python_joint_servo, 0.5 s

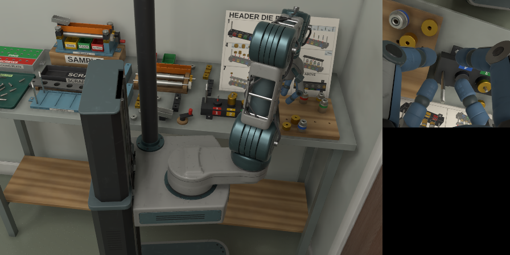R joints 1 -62 0 112 -1 68 -80, 374 273 134, 0 0 -100, -79 61 0, 40, tips 0 -30 158, 29 0 158, 0 29 157, -29 0 157. Torso joints 544. Base. Camera -25 -837 963, 7 75 -65, 100 -7 3
arm.servo_j([0.011, -1.081, -0.008, 1.959, -0.012, 1.193, -1.400])
arm.gripper.move(0.040)
arm.move_thumb(0.000, -0.030, 0.158)
arm.move_index(0.029, 0.000, 0.158)
arm.move_middle(0.000, 0.029, 0.157)
arm.move_ring(-0.029, 0.000, 0.157)
torso.move(0.544)
base.move(0.000, 0.000, 0.000)

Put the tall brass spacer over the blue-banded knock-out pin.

arm.servo_j([0.065, -0.979, 0.216, 1.839, 0.003, 1.087, -1.841])
arm.gripper.move(0.041)
arm.move_thumb(0.000, -0.030, 0.157)
arm.move_middle(0.000, 0.030, 0.157)
arm.move_ring(-0.030, 0.000, 0.157)
